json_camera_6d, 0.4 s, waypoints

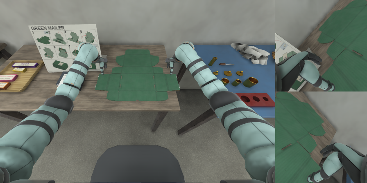R 222 -150 695, 0 69 72, 0 -72 69, 70, tips 13 -2 104, 18 80 105, 3 80 105. L -233 -150 696, 0 69 72, -1 72 -69, 70, tips 13 2 105, 18 -80 105, 4 -80 105. Base. Head 0 48. Camera 1340, 0 -55 -83
{"right": {"position": [0.222, -0.150, 0.695], "rotation": [-1.000, -0.005, 0.001, 0.004, -0.724, 0.690], "gripper": 0.070, "thumb": [0.013, -0.002, 0.104], "index": [0.018, 0.080, 0.105], "middle": [0.003, 0.080, 0.105]}, "left": {"position": [-0.233, -0.150, 0.696], "rotation": [1.000, 0.002, -0.006, -0.006, 0.724, -0.689], "gripper": 0.070, "thumb": [0.013, 0.002, 0.105], "index": [0.018, -0.080, 0.105], "middle": [0.004, -0.080, 0.105]}, "base": [0.000, 0.000, 0.000], "head": [0.000, 0.837]}

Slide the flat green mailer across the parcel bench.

{"right": {"position": [0.224, -0.130, 0.726], "rotation": [-1.000, -0.004, 0.001, 0.004, -0.723, 0.690], "gripper": 0.071, "thumb": [0.013, -0.003, 0.105], "index": [0.018, 0.080, 0.105], "middle": [0.003, 0.081, 0.105]}, "left": {"position": [-0.230, -0.129, 0.726], "rotation": [1.000, 0.002, -0.007, -0.006, 0.724, -0.689], "gripper": 0.070, "thumb": [0.013, 0.002, 0.105], "index": [0.018, -0.081, 0.106], "middle": [0.004, -0.081, 0.105]}, "base": [0.000, 0.000, 0.000], "head": [0.000, 0.837]}
